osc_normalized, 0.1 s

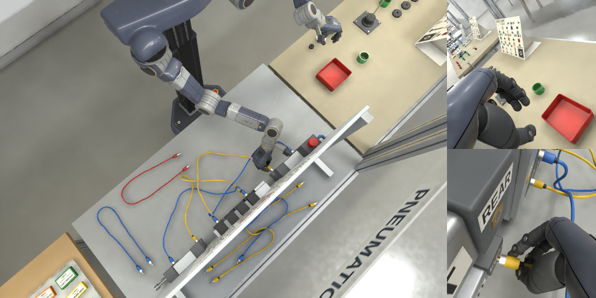R 616 -92 909, 38 15 -91, -3 -99 -17, 0, tips 8 41 122, 28 56 127, 4 47 122, -10 41 57, -22 42 51. L 405 458 1113, 17 14 -97, -44 -87 -21, 27, tips 15 -26 125, 23 -68 126, 6 -68 125, -10 -40 66, -21 -39 59. Base. Camera 642 -396 2173, -17 16 -97, 68 74 0

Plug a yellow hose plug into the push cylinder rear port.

[0.000, 0.000, 0.000, 0.000, 0.000, 0.000, 1.00, 0.000, 0.000, 0.000, 0.000, 0.000, 0.000, 0.000, 0.000, 0.000, -0.005, 0.008, -0.007, 0.000, 0.000, 0.000, 0.000, 0.000, 0.000, 0.000, 0.000, 0.000, 0.43, 0.000, 0.000, 0.000, 0.000, 0.000, 0.000, 0.000, 0.000, 0.000, 0.000, 0.000, 0.000, 0.000, 0.000, 0.000, 0.000, 0.000, 0.000]
